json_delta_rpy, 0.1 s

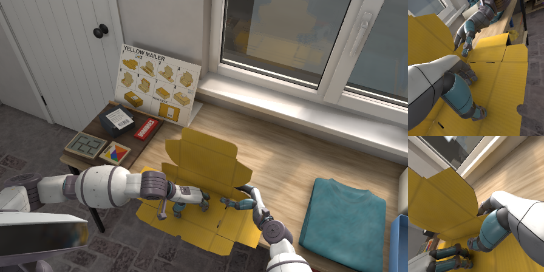R 746 -154 829, -3 96 -26, 99 -1 -17, 52, tips 21 22 153, 30 93 155, 6 96 155. L 640 -46 783, 6 -1 -100, -70 71 -5, 78, tips 21 -9 153, 30 -107 155, 6 -105 155. Base. Camera 101 -324 1895, 61 27 -75, 43 -90 3

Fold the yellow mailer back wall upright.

{"right": {"position": {"x": -9.6, "y": -1.1, "z": -1.5}, "rotation": {"roll": -0.7, "pitch": -4.3, "yaw": 1.1}, "grip": 0.40, "middle": {"middle_x": -0.2, "middle_y": -1.2, "middle_z": 0.4}}, "left": {"grip": 0.68, "middle": {"middle_x": -0.5, "middle_y": -0.9, "middle_z": -0.5}}}
